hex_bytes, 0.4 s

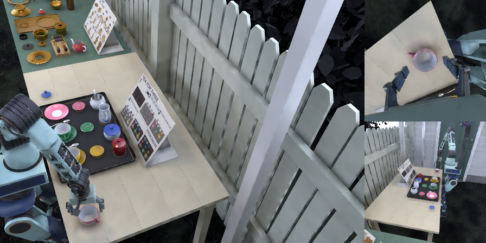R -292 1351 791, -2 99 14, -99 0 -17, 107. Base. Camera 1443, 6 70 71, 100 -9 0

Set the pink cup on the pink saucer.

7F27F69777F47FF787525800800800
